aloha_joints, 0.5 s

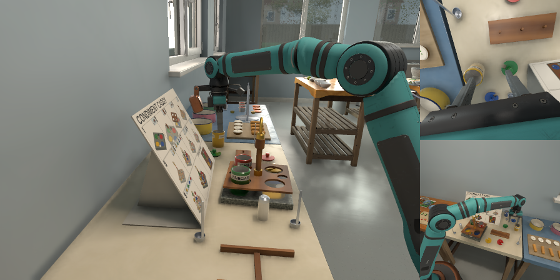R joints 39 24 74 -2 84 -51, 699 -533 105, -5 -1 -100, -21 98 0, 66. Camera 503 576 408, 20 -93 -31, -98 -21 1
[0.686, 0.423, 1.283, -0.036, 1.465, -0.894, 0.60]

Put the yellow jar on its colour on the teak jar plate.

[0.705, 0.502, 1.183, -0.079, 1.488, -1.119, 0.60]
